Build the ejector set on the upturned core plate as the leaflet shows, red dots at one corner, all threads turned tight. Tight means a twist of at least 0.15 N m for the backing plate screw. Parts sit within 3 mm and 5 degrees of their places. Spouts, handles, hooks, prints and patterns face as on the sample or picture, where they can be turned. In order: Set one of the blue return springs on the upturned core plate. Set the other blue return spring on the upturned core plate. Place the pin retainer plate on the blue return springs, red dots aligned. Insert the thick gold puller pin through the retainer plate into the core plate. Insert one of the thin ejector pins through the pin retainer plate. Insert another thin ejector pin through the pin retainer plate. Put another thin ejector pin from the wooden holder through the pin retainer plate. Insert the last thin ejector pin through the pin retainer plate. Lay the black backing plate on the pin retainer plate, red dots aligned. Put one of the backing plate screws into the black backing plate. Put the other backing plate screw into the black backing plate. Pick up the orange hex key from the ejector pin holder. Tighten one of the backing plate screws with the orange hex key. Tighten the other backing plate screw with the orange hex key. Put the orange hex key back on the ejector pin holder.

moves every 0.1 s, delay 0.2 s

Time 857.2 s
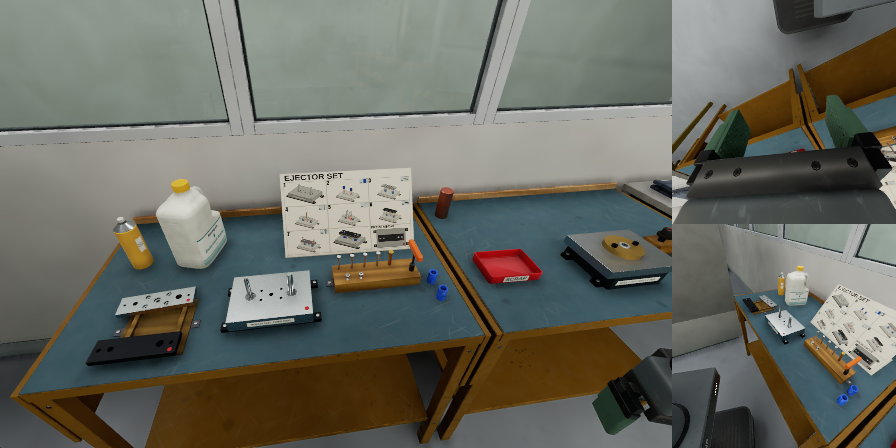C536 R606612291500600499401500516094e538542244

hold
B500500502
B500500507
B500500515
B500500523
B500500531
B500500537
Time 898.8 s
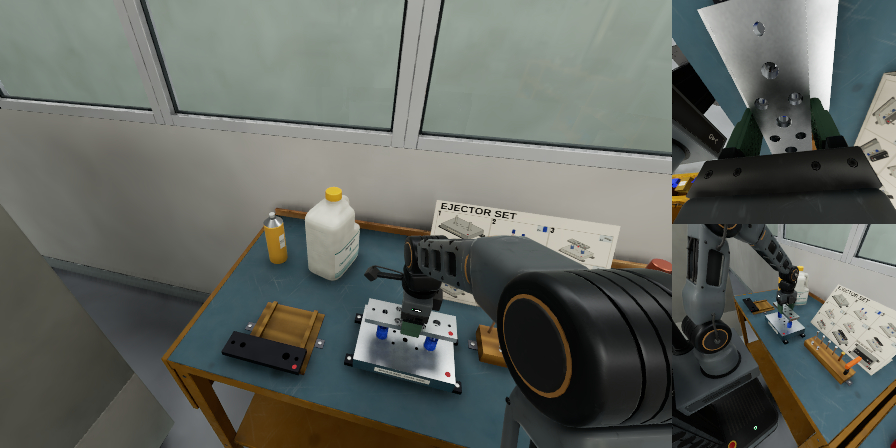C536 R544642352500600499525501597058e548546281

R500510500
R500512500
R500511500
R500510500
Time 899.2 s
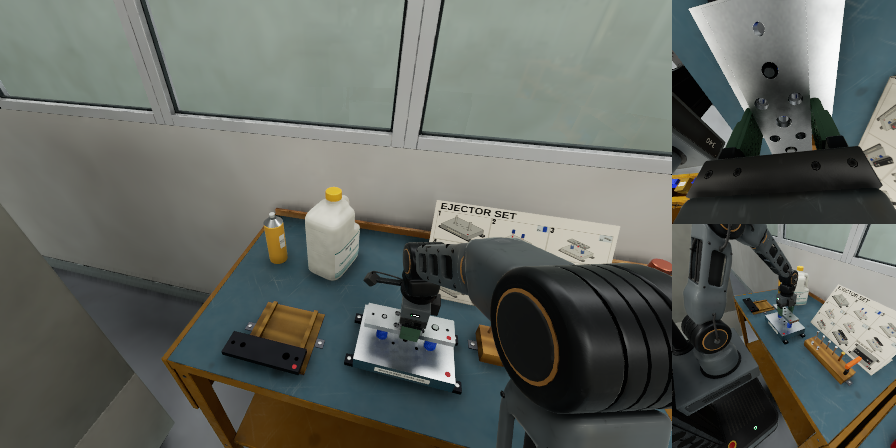C536 R544647352500600499524501597058e548547283

R500510500
hold
R500500500
hold
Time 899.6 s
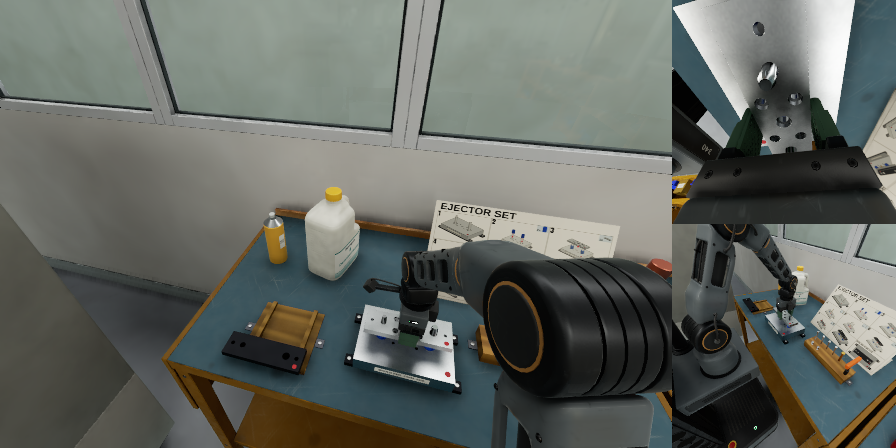C536 R544651352500600499524501597058e548548286

R500500500
hold
R500502500500500500512
R500501500
R500500500
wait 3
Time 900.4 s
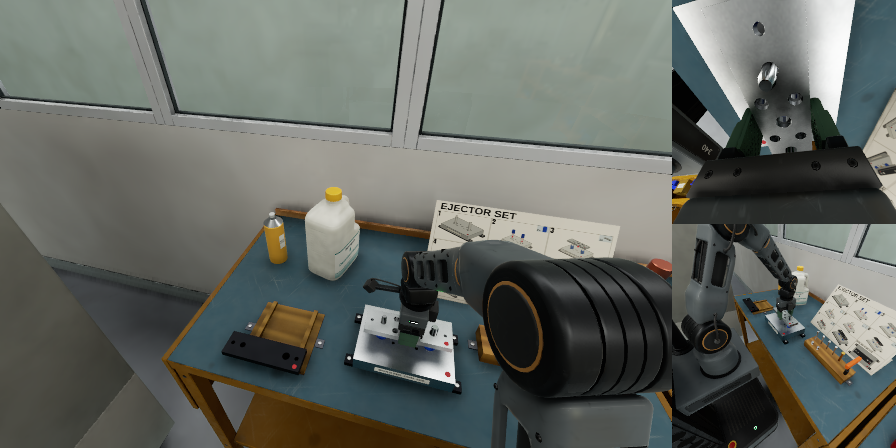C536 R544651352500600499524501597062e548548286

hold
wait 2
R500489500
R501476500500500500464
R505464499
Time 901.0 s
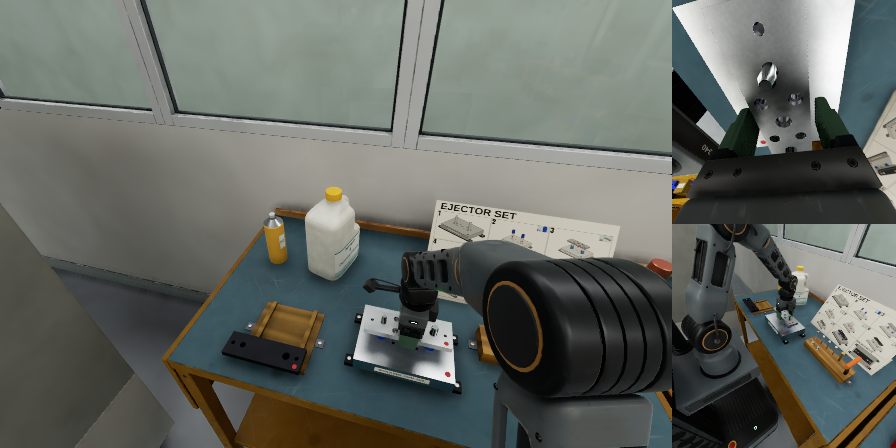C536 R544650352500600499524501597070e548548285

R511459499
R527468499
R544482499
R553492498
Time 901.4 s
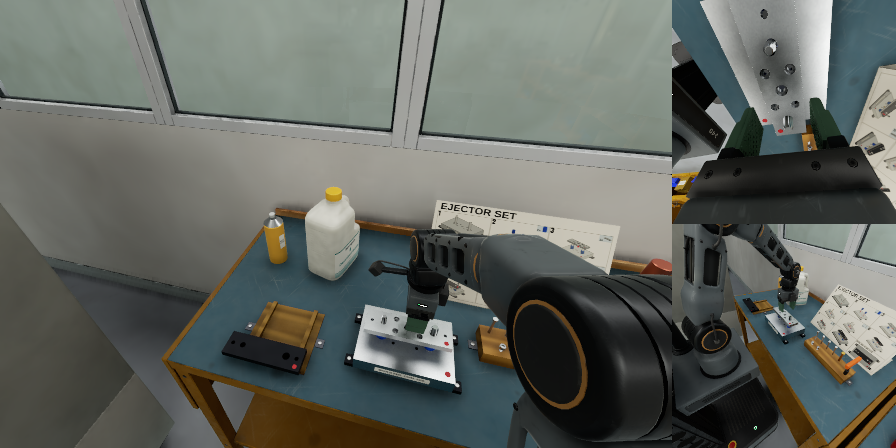C536 R548636352500600500524500597055e549545278

R554494498
R554496498
R554498499
R555499498500500499500
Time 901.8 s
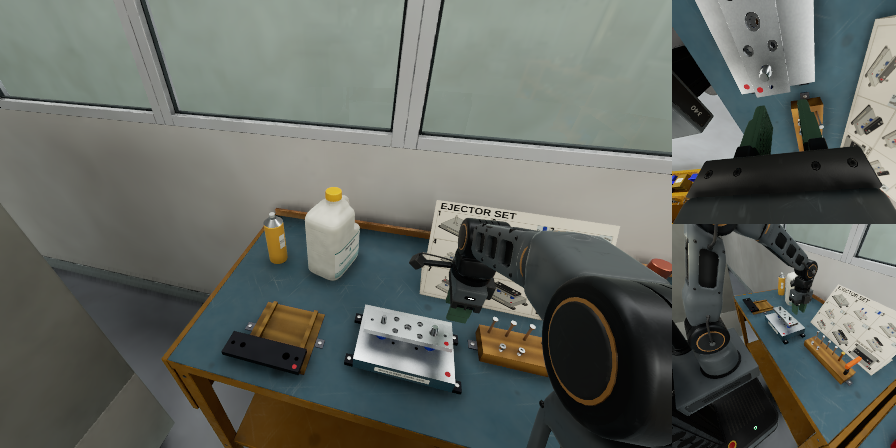C536 R569632351499600499525501597034e554544276

R555499498
R555500498
R554501499
R554502499
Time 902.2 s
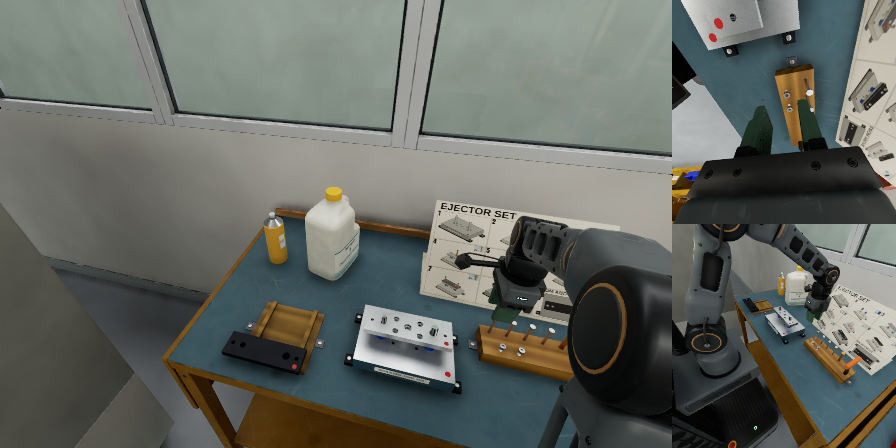C536 R595631351500600499525501597034e563547280

R555503498
R554504498
R553505498
R549508499
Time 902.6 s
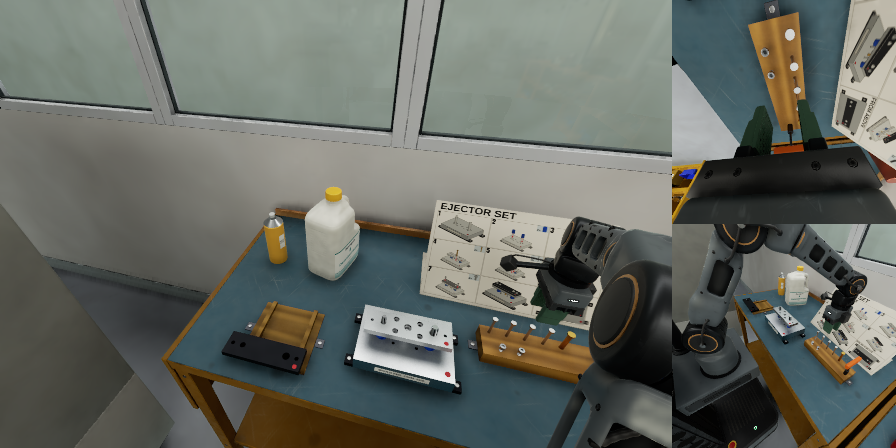C536 R615632350500600499525501597034e570550284

R541511499500500499500
R527514500
R514515500
R505510500
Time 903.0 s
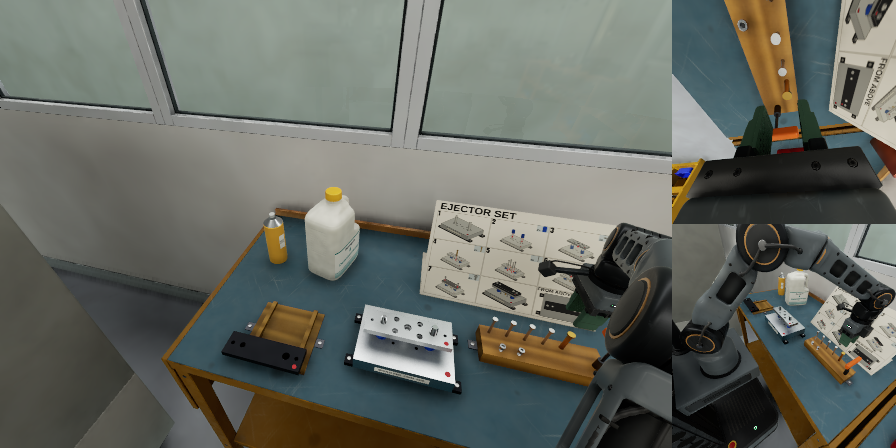C536 R635637350500600499525501597034e583558290

hold
hold
hold
hold
hold
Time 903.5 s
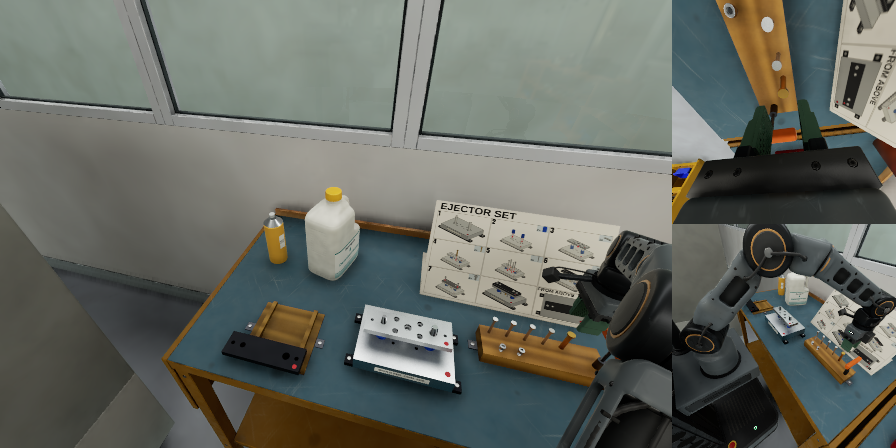C536 R637639350500600499525501597034e584559290

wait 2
R499508500500500500491
R499516500
R499522500
R499522500
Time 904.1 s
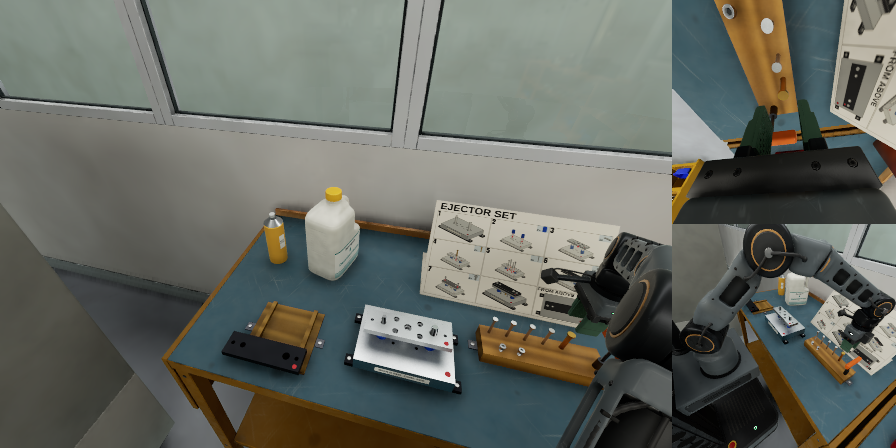C536 R636642350500600499525501597034e584560291

R499519500
R500514500
R500508499
hold
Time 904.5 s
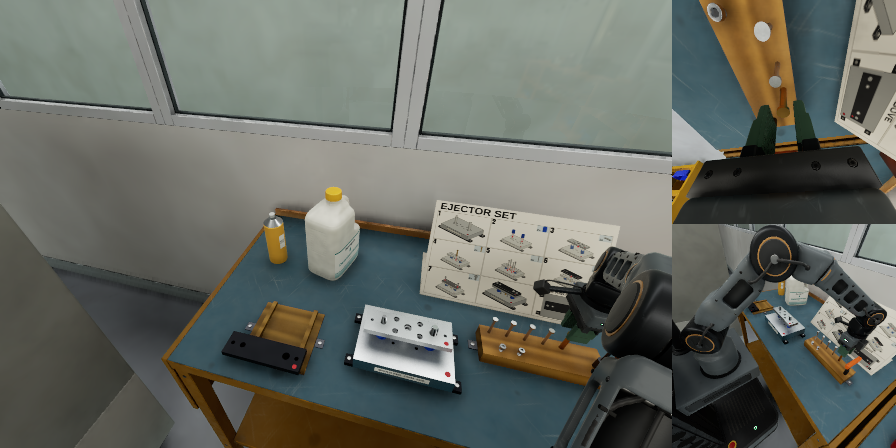C536 R636650350500600499525501597025e586562292

hold
R500500500500500500484
hold
hold
hold
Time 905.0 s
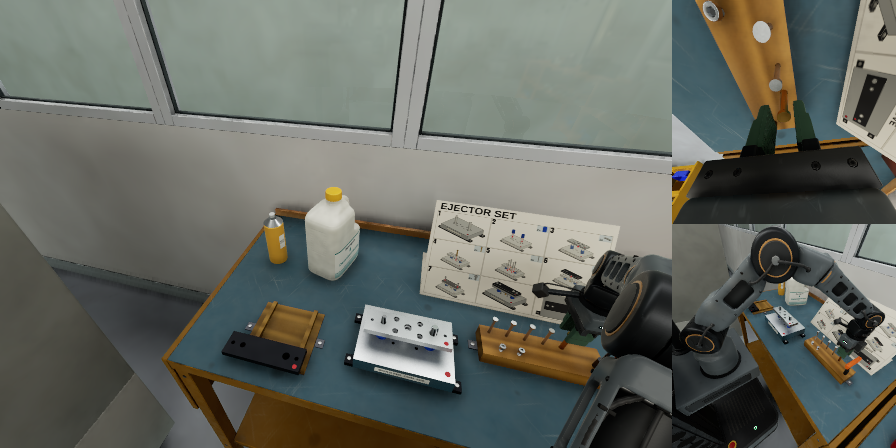C536 R636651350500600499525501597025e586562293

hold
hold
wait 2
R500489500
R500477500
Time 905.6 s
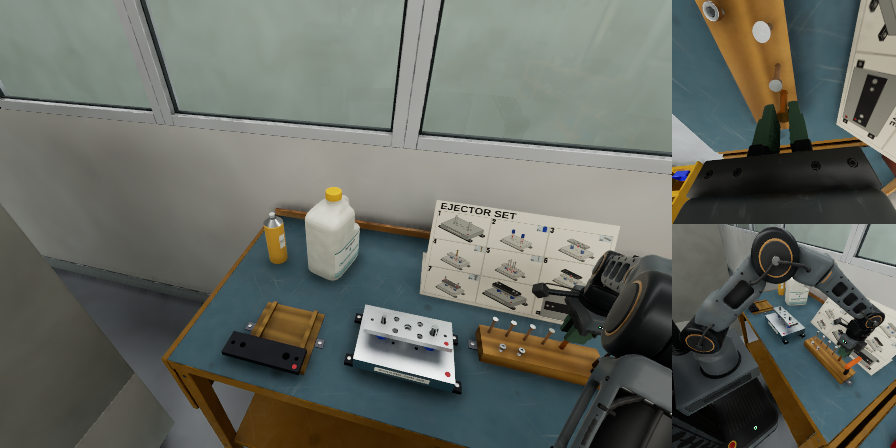C536 R636651350500600499525501597015e586562293

R499463500
R497456500
R486456501
R474463501
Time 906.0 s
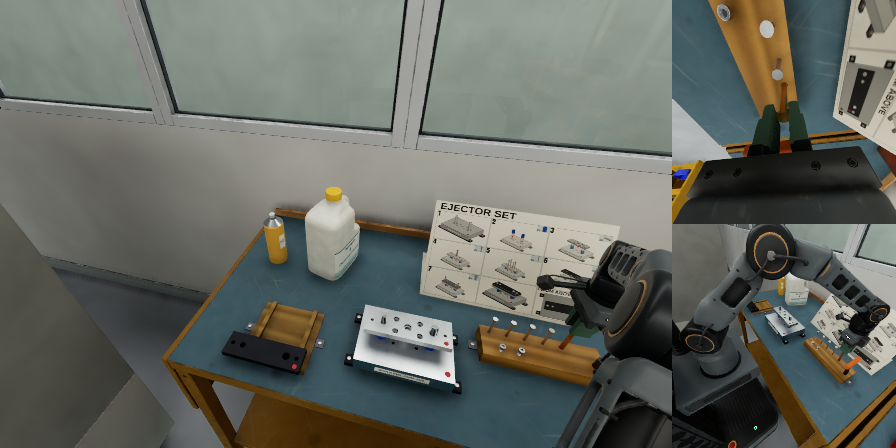C536 R636640350500600499525501597015e583558289

R462472501
R454480502
R450486502
R449489502
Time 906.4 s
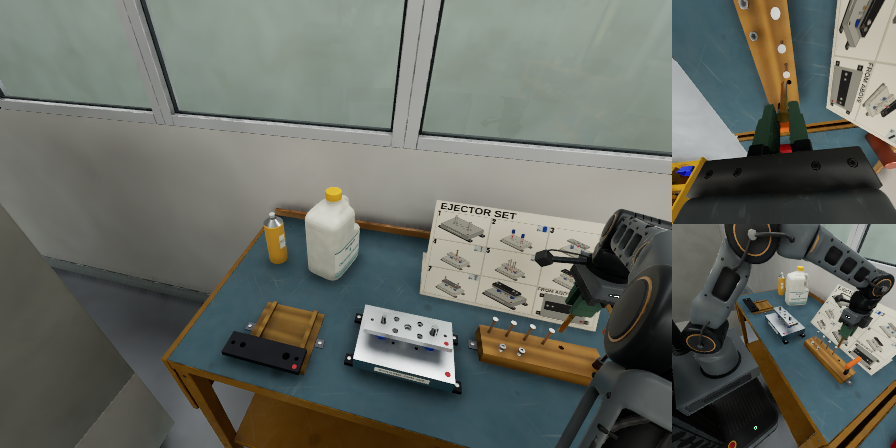C536 R626627350501600499525500597015e576553285

R448491502
R448493502
R449494502
R448494502
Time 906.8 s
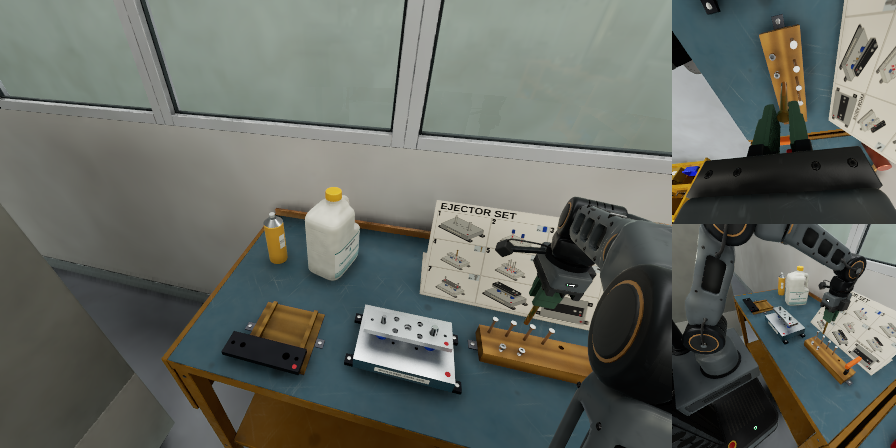C536 R602621351501600499525500597015e563546278

R448496502
R447497502
R448498503
R448500503
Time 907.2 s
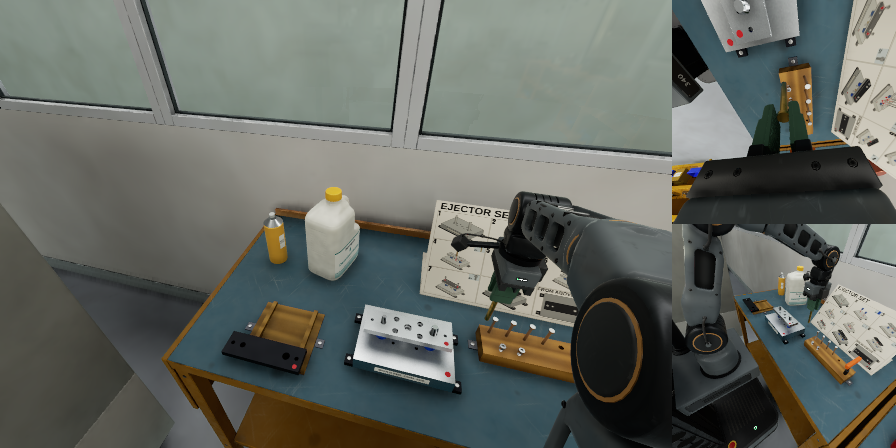C536 R580619351501600499525500597015e556543273

R448503503
R449505502
R455509502
R463513502
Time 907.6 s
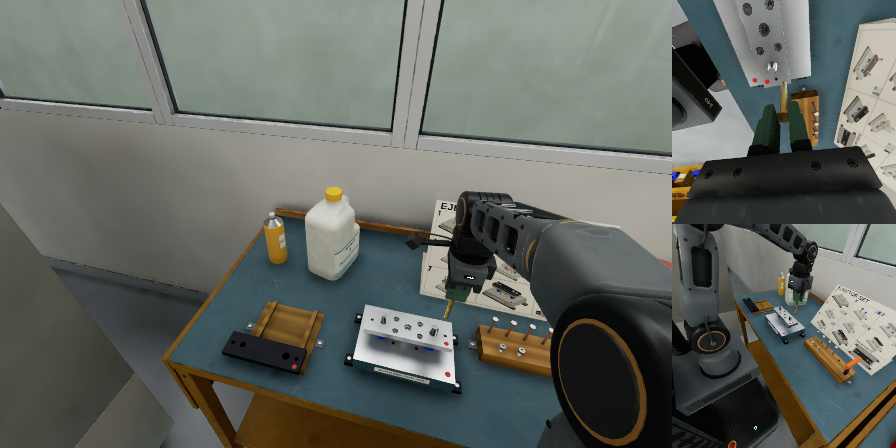C536 R557619352501600499525500597015e551543271

R477517501
R490517501
R497511501
R499505500
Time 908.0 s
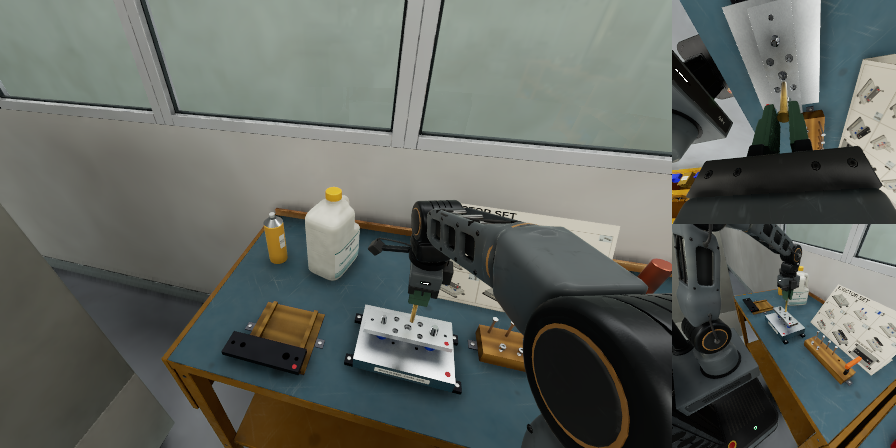C536 R544625352501600499525500597015e549543274

hold
hold
hold
hold
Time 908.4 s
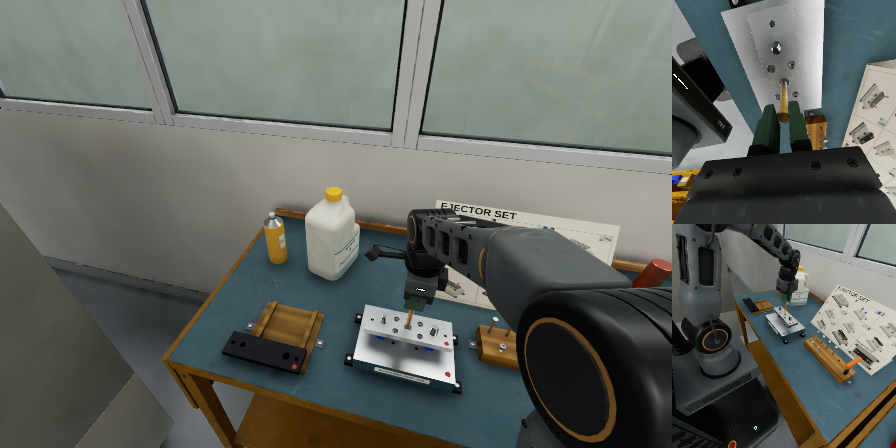C536 R544627352501600499525500597015e549544274

hold
R500501500
R500502501
R500505501
R500506500
R500507499
R500508500
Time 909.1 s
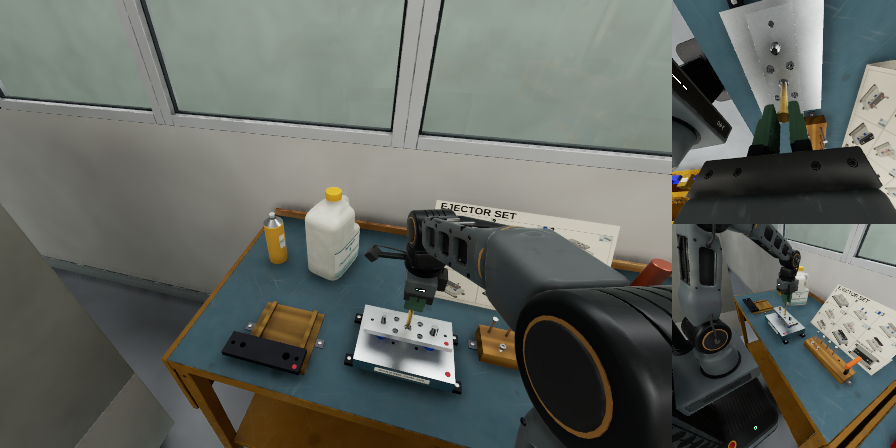C536 R544628352501600499525500597015e549544275

R500512500
R500517500
R500521500
R501523500
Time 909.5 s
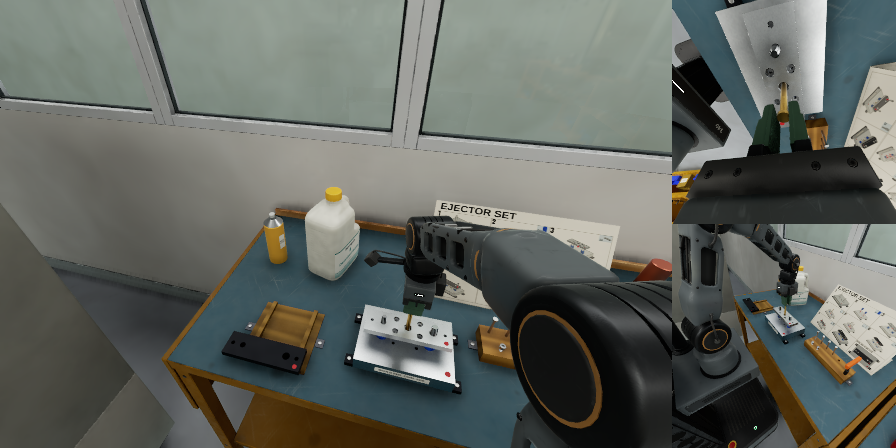C536 R544633352501600499525500597015e548544277

R501523500
R500523500
R500519500
R500514500
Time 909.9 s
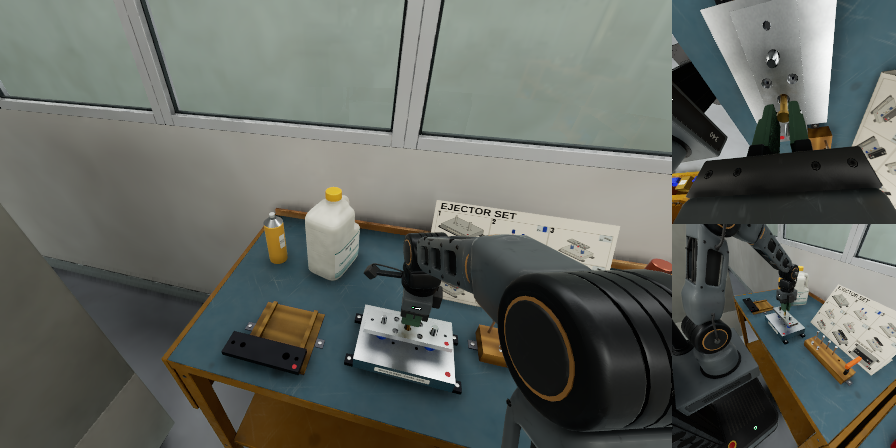C536 R544643352501600499525501597015e548546282

R500507500
R500502500
hold
hold
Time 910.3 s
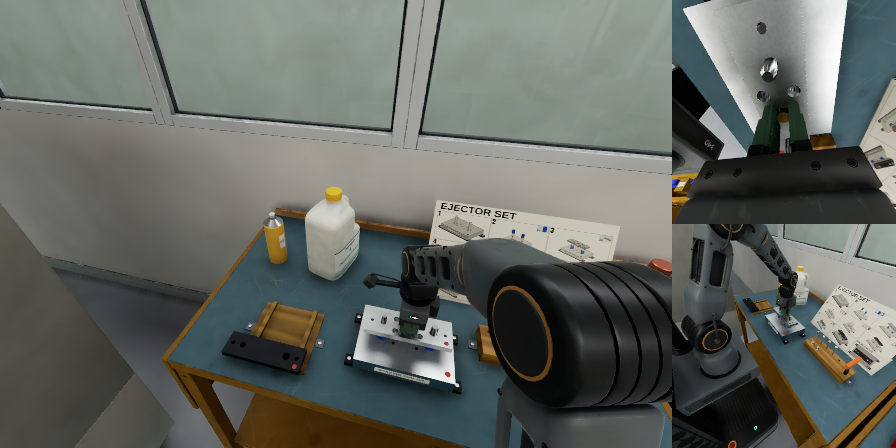C536 R544648352501600499524500597015e548547284

R500500500500500500510
R500500500500500500508
hold
hold
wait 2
